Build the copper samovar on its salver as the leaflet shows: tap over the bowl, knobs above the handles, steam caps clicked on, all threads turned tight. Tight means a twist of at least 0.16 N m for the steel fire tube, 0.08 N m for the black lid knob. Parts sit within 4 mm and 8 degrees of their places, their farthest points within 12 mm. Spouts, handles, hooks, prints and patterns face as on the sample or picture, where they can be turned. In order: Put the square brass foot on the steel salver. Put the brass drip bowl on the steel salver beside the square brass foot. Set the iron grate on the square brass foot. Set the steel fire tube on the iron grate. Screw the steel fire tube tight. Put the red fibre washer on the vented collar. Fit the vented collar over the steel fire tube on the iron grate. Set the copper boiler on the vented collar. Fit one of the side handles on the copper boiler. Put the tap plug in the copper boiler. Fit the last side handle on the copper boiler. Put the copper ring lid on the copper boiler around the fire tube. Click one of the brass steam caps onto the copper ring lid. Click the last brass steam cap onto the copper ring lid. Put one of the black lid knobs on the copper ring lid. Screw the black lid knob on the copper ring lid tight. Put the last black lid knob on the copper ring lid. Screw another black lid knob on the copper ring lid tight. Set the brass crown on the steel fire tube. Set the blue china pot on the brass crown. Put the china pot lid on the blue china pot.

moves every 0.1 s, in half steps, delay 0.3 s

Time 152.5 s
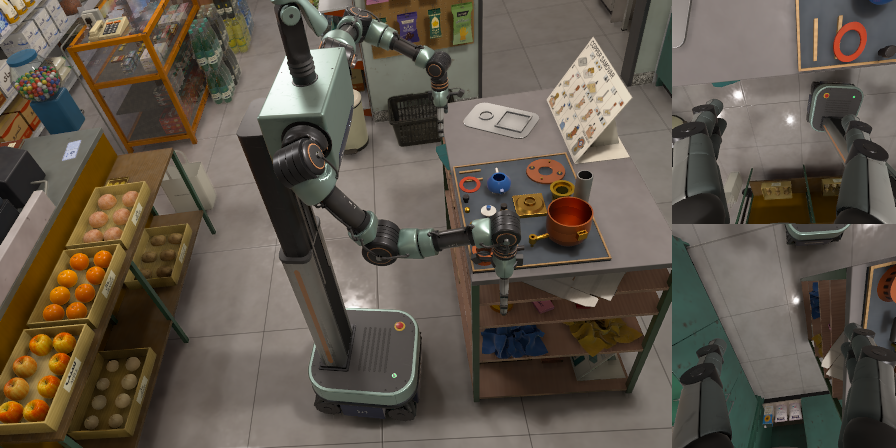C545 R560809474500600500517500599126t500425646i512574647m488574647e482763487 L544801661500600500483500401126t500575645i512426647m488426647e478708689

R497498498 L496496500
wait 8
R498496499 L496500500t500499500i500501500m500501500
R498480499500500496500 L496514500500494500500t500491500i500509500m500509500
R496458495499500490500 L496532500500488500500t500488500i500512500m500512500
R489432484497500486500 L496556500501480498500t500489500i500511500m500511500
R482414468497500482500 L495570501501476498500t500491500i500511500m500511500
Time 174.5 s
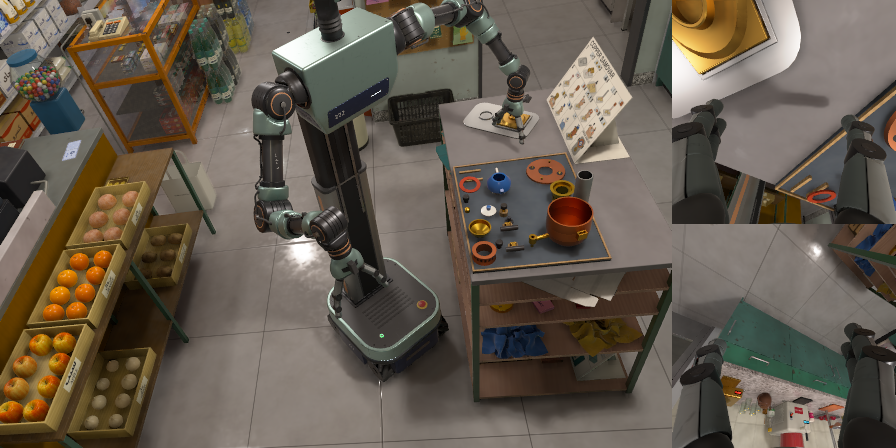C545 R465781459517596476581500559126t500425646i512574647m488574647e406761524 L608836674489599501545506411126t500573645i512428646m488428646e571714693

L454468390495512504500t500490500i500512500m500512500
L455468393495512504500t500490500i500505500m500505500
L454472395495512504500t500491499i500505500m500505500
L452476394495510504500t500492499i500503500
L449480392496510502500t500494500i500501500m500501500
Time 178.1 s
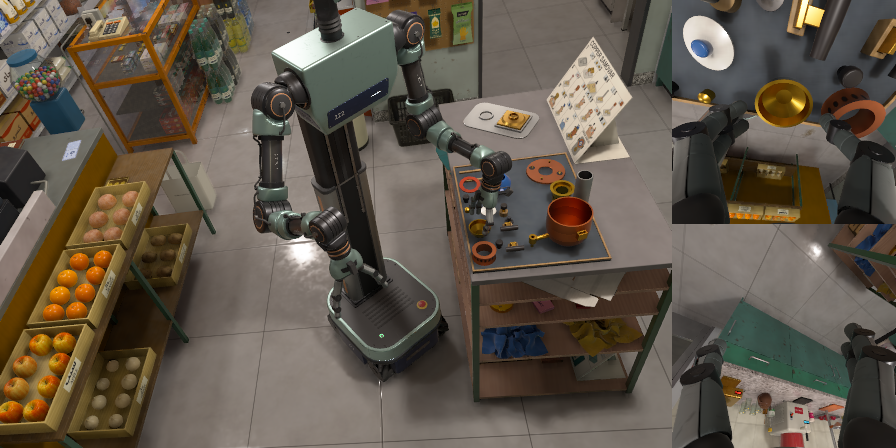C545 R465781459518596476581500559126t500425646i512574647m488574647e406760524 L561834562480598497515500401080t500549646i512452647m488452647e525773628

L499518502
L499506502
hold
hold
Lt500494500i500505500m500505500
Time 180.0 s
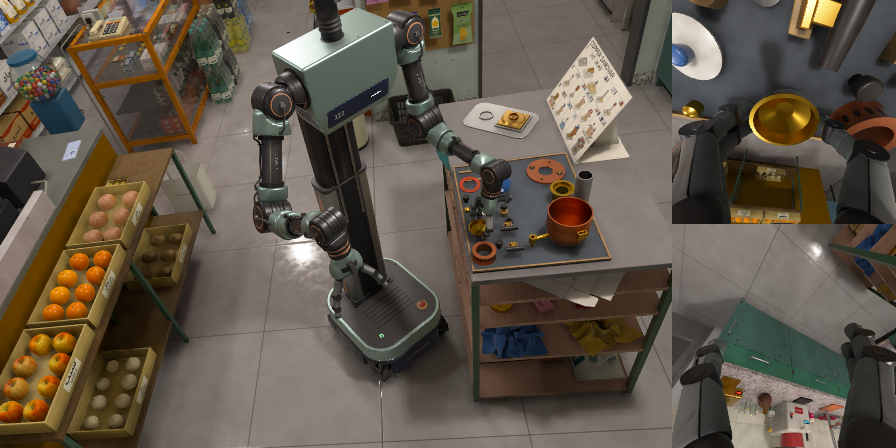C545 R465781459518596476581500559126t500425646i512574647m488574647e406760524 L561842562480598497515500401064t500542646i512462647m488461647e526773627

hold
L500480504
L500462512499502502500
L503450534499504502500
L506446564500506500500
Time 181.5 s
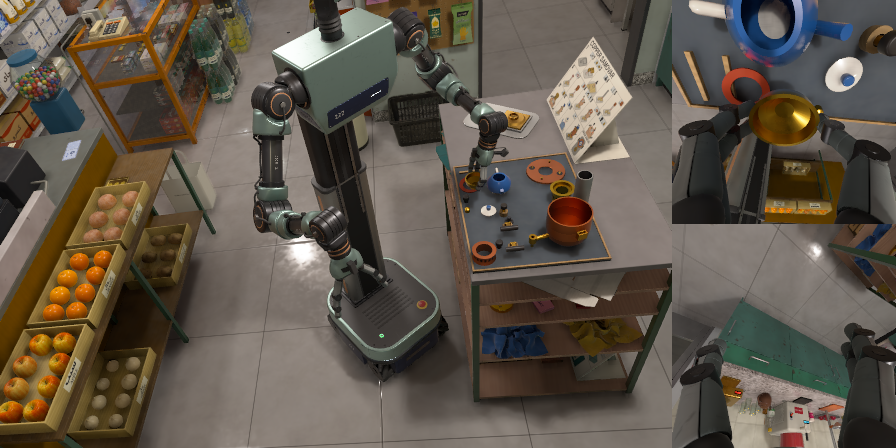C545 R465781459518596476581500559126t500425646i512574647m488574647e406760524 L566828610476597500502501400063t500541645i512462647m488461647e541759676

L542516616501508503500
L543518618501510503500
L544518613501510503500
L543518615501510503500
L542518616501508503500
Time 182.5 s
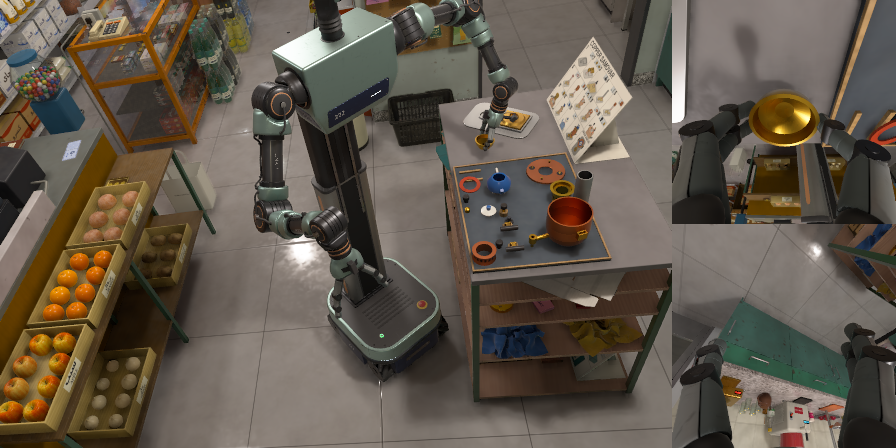C545 R465781459518596476581500559126t500425646i512574647m488574647e406760524 L586837672472596504486500401063t500541645i512462647m488461647e569713695

L523492619499510495500
L520492622499510495500
L516498617498510492500
L514504609498510492500
L507510584500508493500
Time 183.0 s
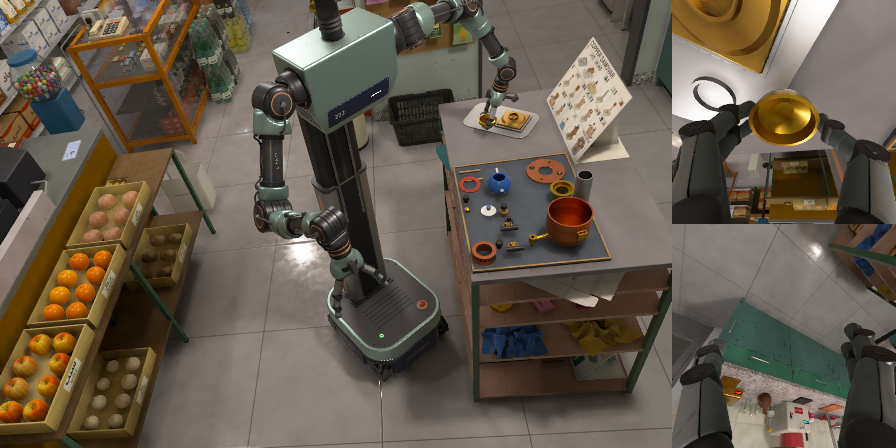C545 R465781459517596476581500559126t500425646i512574647m488574647e406760524 L593836701474596505479500402063t500541645i512462647m488461647e567712697

L504510551
L501506529
L500502512501502498500
hold
hold
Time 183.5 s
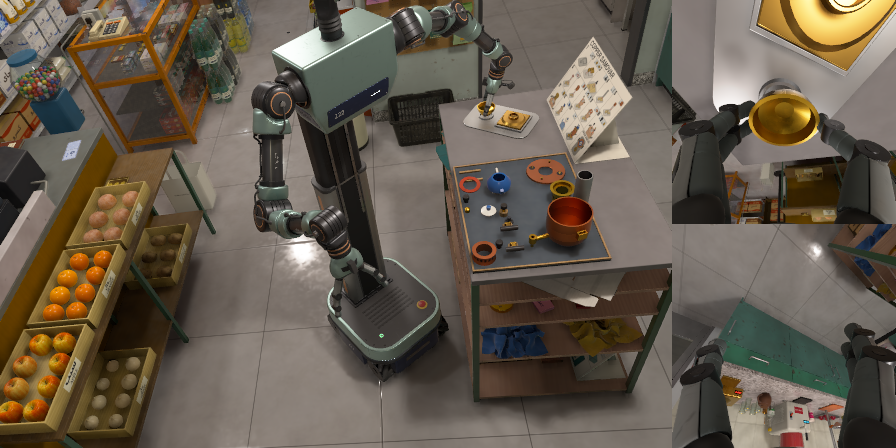C545 R465781459517596476581500559126t500425646i512574647m488574647e406760524 L596838726479598505472499404063t500541645i512462647m488461647e559723698

hold
L497498501
hold
hold
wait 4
L497496498
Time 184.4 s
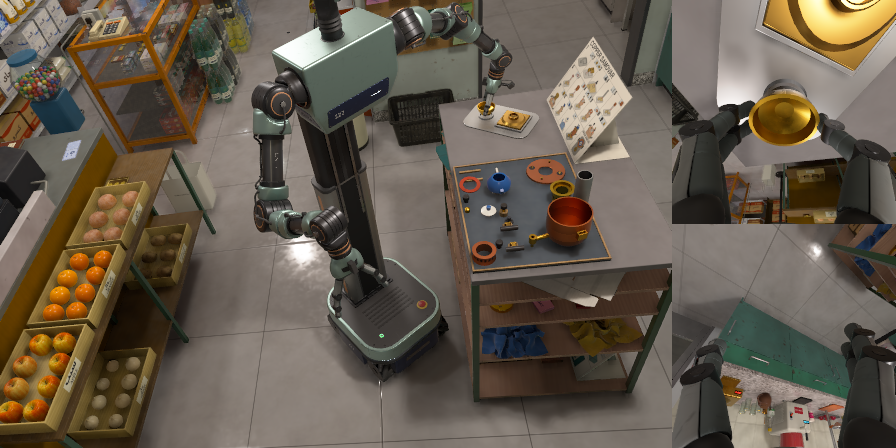C545 R465781459517596476581500559126t500425646i512574647m488574647e406761524 L597839726480598506472500404063t500541645i512462647m488461647e559724698

hold
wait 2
L497506501
L497514501
L496516500
L497514501
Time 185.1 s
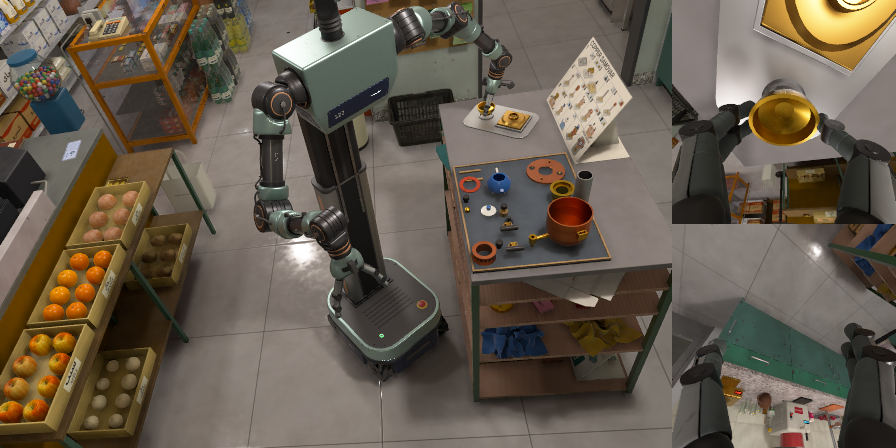C545 R465781459517596476581500559126t500425646i512574647m488574647e406761524 L597839726480598506472500404063t500541645i512462647m488461647e559724698

L497508501
L498502499
hold
hold
hold
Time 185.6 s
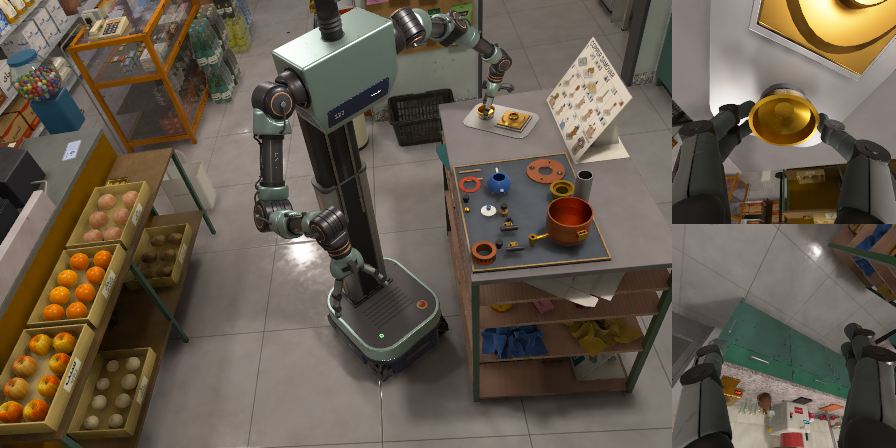C545 R465781459517596476581500559126t500425646i512574647m488574647e406760524 L596842726480598506472500404063t500541645i512462647m488461647e558730695

Lt500495500i500504500m500505500
Lt500501500i500501500m500501500
L498496499t500502500i500498500m500498500
Lt500503500i500497500m500497500
Lt500503500i500496500m500496500
Lt500506500i500491500m500493500
Li500493500
Lt500503500
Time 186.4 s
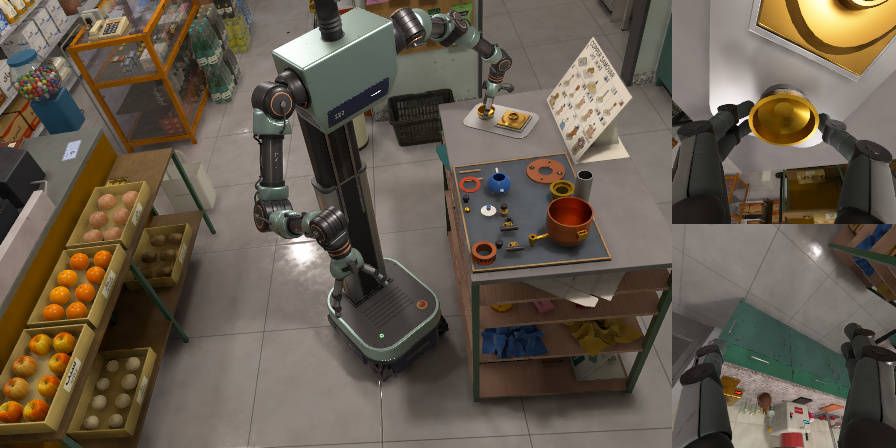C545 R465781459517596476581500559126t500425646i512574647m488574647e406760524 L596842726480598506472500404067t500544645i512460647m488459647e558730695

L496496502
L498484503
L499474502
L498468499
L497472498
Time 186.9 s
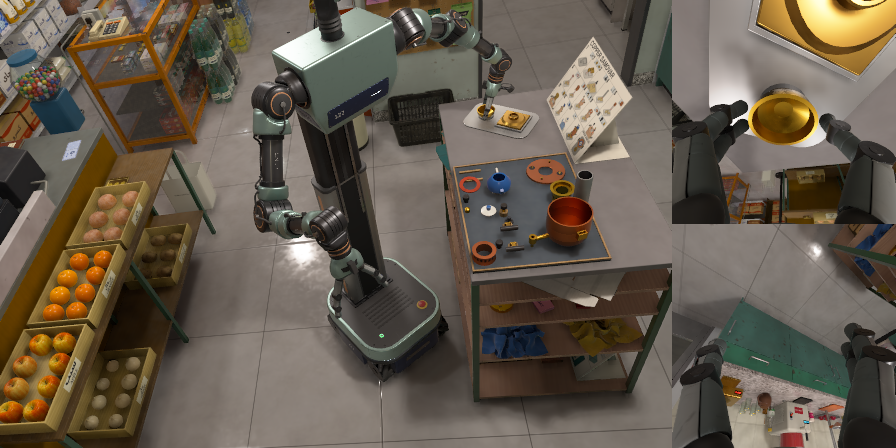C545 R465781459517596476581500559126t500425646i512574647m488574647e406760524 L596842726480598506472500404079t500549645i512453647m488452647e558730696

L497480501
hold
hold
hold
L501492482500502500500t500494500i500504500m500504500
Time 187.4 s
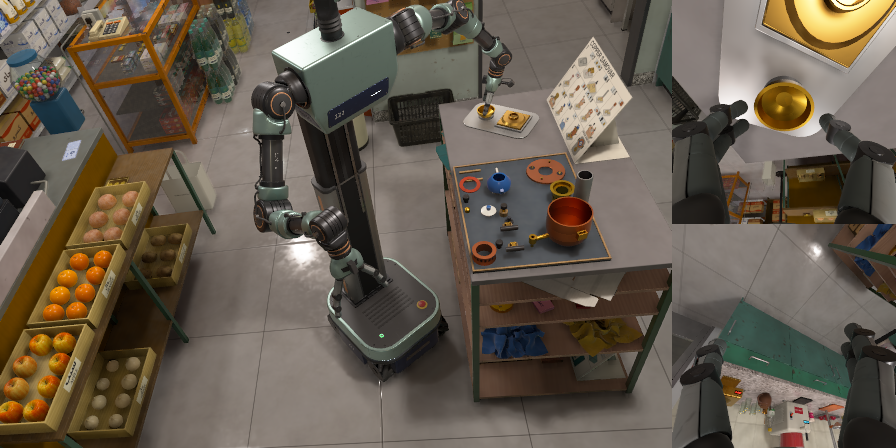C545 R465781459517596476581500559126t500425646i512574647m488574647e406760524 L596836726480598506472500404080t500549645i512452647m488452647e560720699

L504486458499506502500t500487500i500512500m500512500
L509484431498512503500
L510488406497516505500t500489500i500512500m500512500
L506496389497518505500t500489500i500512500m500512500
L503504380495520504500t500489500i500512500m500512500
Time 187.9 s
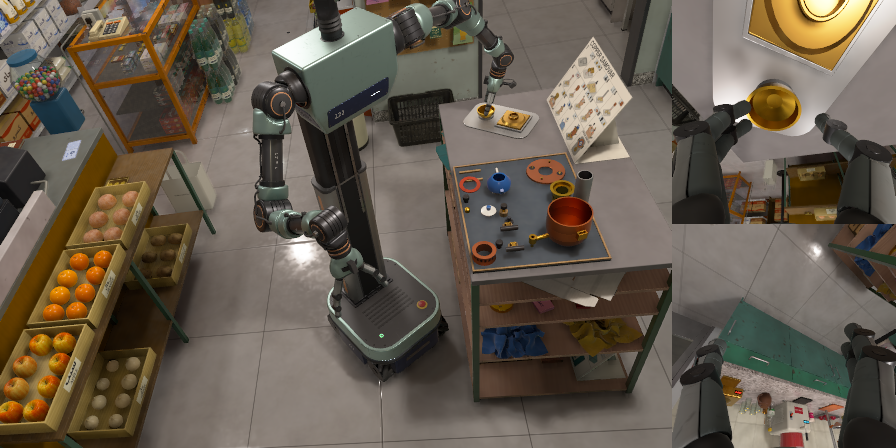C545 R465781459517596476581500559126t500425646i512574647m488574647e406760524 L597835720479598506469499405066t500541645i512459647m488458647e562716699

L498508380493520503500t500488500i500512500m500512500
L494506382495520501500t500497499i500503499m500503499
L489502383494520499500t500489497i500509498m500509498
L487494382492520498500t500498500i500502500m500502500
L484486380493520496500t500490497i500509498m500508498
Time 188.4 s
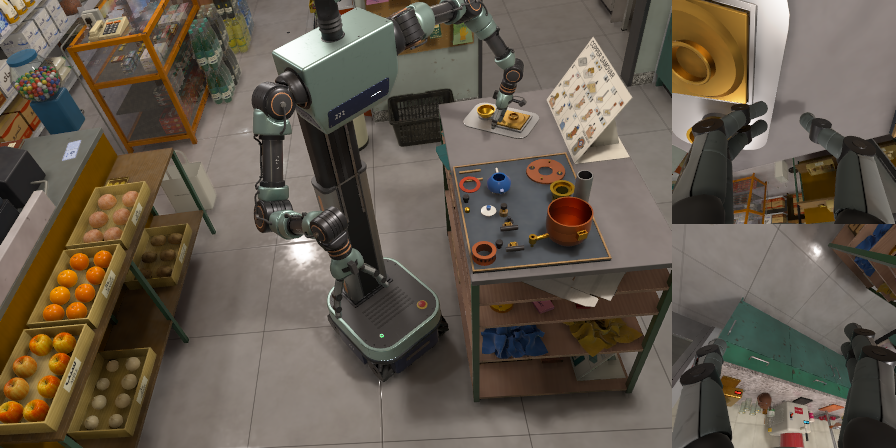C545 R466781459517596476581500559126t500425646i512574647m488574647e406761524 L599835690477597507453495412033t500525645i512475647m488475647e570711694

L483482382493520496500t500501502i500501501m500501501
L482478384494520494500t500496499i500504499m500504499
L482474384492520493500t500489497i500509498m500509498
L482472384492520493500t500502501i500499501m500499501
L480472383494522494500
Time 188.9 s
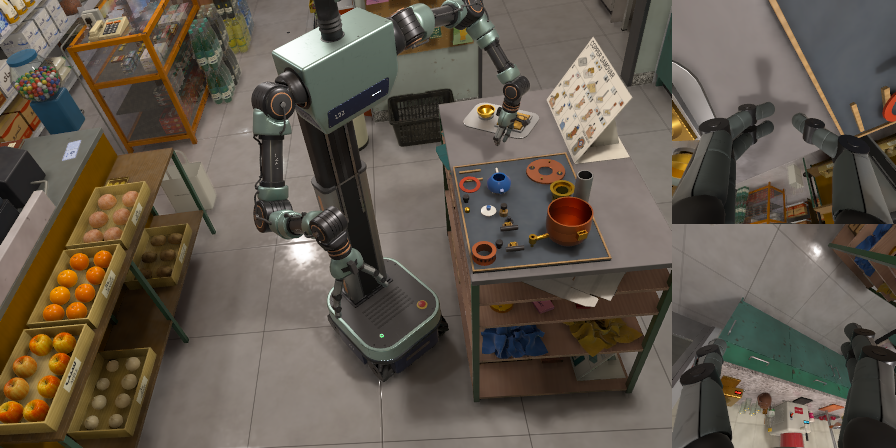C545 R465781459517596476581500559126t500425646i512574647m488574647e406760524 L597833659481598506437492423020t500518644i512482646m488481646e571715692

L480476383494522494500t500509503i500494502
L481478381494520494500
L483482382494520494500
L482488379495520492500
L482496379495520492500
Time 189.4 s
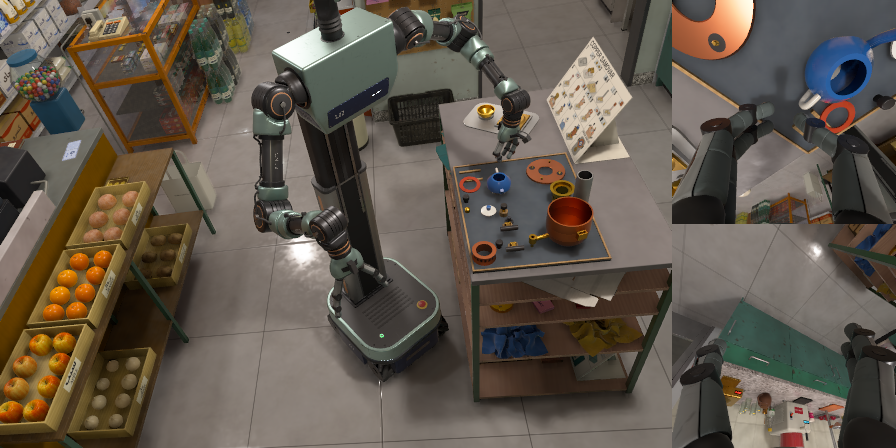C545 R465781459517596476581500559126t500425646i512574647m488574647e406760524 L593827628487599504423492437022t500520645i512481647m488481647e564732689

L482504384495520492500
L481514385497522493500
L481522385497522493500
L480532394498520492500
L481538404496518491500
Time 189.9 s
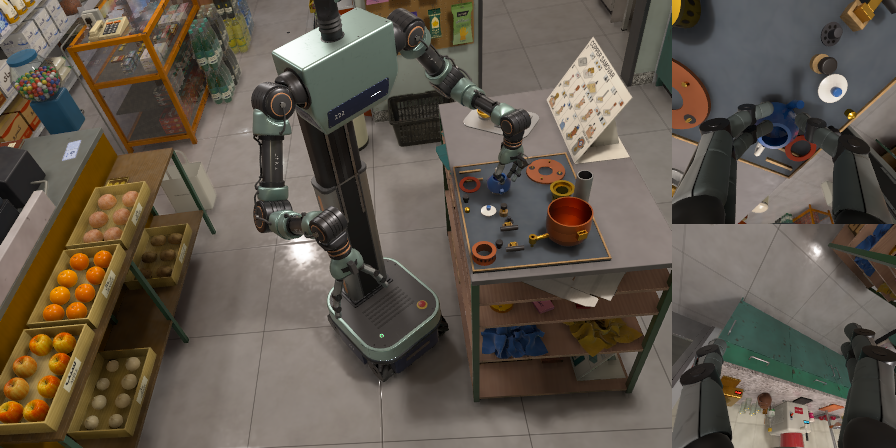C545 R465781459517596476581500559126t500425646i512574647m488574647e406760524 L590825599493600501413495450024t500521646i512480647m488480647e550761665

L485534432497514493500
L491526462498508496500
L493514484498504499500
L498506496498502499500
hold
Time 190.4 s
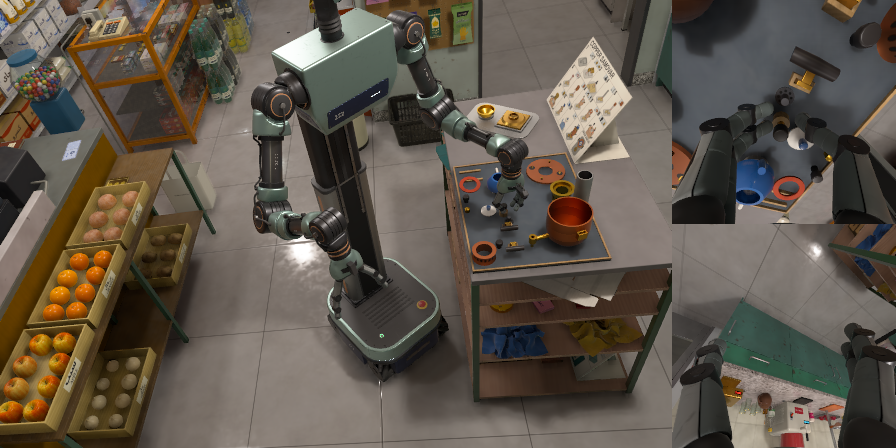C545 R465782458518596477581500559126t500425646i512574647m488574647e406760524 L586834571499600500406499467024t500521646i512480647m488480647e538771636

L499500502
hold
hold
L501498503
hold
